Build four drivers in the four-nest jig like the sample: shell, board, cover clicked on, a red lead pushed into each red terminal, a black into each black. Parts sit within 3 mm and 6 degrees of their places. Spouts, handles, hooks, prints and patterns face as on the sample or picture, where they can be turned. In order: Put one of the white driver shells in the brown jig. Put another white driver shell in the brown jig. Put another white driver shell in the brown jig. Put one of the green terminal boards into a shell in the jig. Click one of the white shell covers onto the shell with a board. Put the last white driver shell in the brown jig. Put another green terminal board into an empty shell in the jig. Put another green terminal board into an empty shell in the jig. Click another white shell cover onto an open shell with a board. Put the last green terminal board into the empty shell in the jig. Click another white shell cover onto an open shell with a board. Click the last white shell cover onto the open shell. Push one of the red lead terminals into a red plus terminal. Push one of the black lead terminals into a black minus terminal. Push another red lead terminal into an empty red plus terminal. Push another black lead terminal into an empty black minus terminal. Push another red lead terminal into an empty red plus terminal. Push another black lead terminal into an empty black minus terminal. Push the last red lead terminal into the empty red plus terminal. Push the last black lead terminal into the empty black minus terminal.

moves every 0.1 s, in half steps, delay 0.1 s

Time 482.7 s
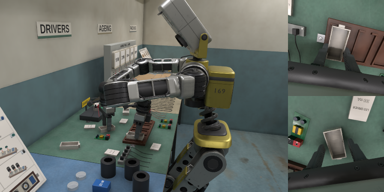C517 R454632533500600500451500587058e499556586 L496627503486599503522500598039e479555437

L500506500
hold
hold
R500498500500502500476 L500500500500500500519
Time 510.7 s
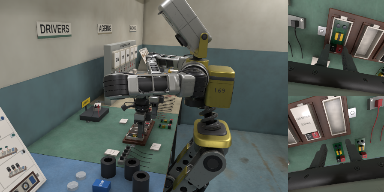C517 R519621550500600500521500598047e516551621 L500626502500600500522500597046e478548438

hold
L500492500
R500504500 L500480500
R500506500 L494478497
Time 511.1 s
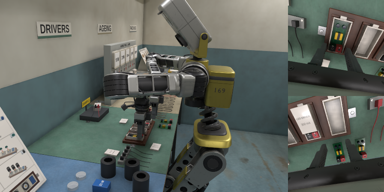C517 R519621550500600500521500598047e516551621 L500624502500600500522500598047e478547437

R500510500500498500500 L482484492
R500510500 L458488482500502500511e514482472
R500508500 L431486469
L415486462500502500500
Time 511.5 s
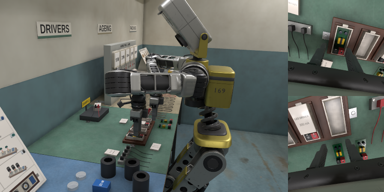C517 R519623550500600500520500598047e516553621 L492621499499600500523500597058e481544431

L412490459
L410494460500502500500
L409498458500504500500
L409506458
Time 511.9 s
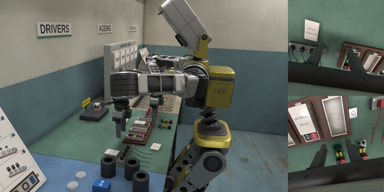C517 R519623550500600500520500598047e516553621 L472620490500600501524500597058e486544422

L412520459498504501500e503504496
L413528461
L419528464500502500500
L436524471500502500500
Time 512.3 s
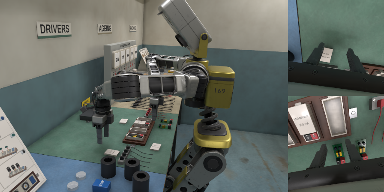C517 R519623550500600500521500598047e516553621 L454625481500600500526500596058e486546422

L457518480
L476510490
hold
L498500501
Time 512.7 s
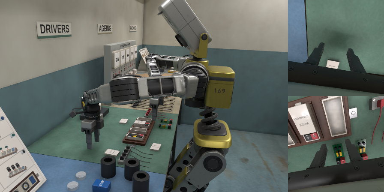C517 R519623550500600500520500598047e516553621 L448627478500600500527500596058e486547422

hold
hold
B495500500
B483500500
B468500500
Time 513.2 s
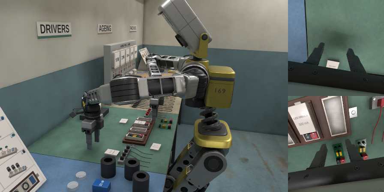C517 R521623550500600500520500598047e518553620 L450627478500600500527500596058e488547422

B457500500
B455500500
B464500500
B480500500
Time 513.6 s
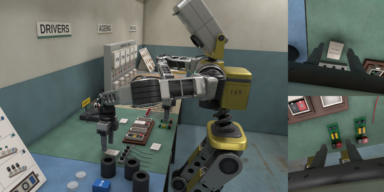C517 R539623546500600500521500598047e536553617 L468627474500600500527500596058e506547418

hold
hold
hold
hold
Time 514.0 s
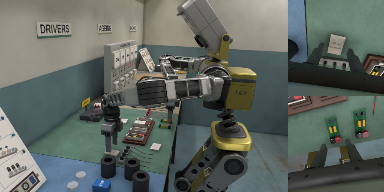C517 R540623546500600500520500598047e537553616 L469627474500600500527500596058e507547418

hold
hold
R501510497
R503520496
R501530497
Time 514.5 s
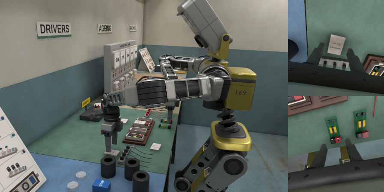C517 R540624545500600500520500598047e536554616 L469627474500600500527500596058e507547418

R502534499
R502528499500498500500
R500518500
hold
